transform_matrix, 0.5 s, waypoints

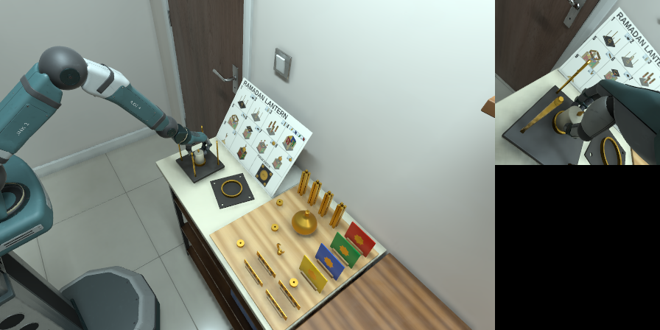R 669 -13 74, 0 0 -100, 100 -5 0, 31, tips 16 24 124, 24 70 125, 6 70 125. Base. Camera 230 -778 943, 46 50 -73, 75 -66 3
matrix: 0.048 0.999 0.004 0.669 0.999 -0.048 0.001 -0.013 0.001 0.004 -1.000 0.074; gripper: 0.031; thumb: 0.016 0.024 0.124; index: 0.024 0.070 0.125; middle: 0.006 0.070 0.125
base: 0.000 0.000 0.000

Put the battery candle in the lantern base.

matrix: 0.047 0.999 0.004 0.669 0.999 -0.047 0.002 -0.013 0.002 0.004 -1.000 0.086; gripper: 0.041; thumb: 0.016 0.017 0.124; index: 0.024 0.075 0.125; middle: 0.006 0.076 0.125
